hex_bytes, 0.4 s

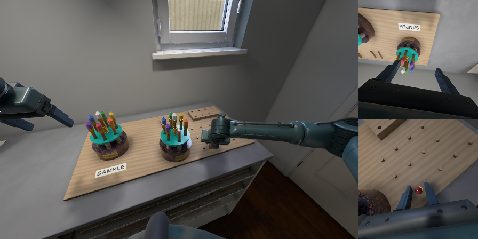R 158 447 421, 10 85 51, 98 -1 -17, 31. L -358 211 265, -8 89 44, -99 0 -17, 90. Base. Head -8 36. Camera 496, 0 59 81, 100 0 0

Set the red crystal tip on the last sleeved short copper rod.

7FA7F9806800800800E7E8008008008008008002E3800800800800800
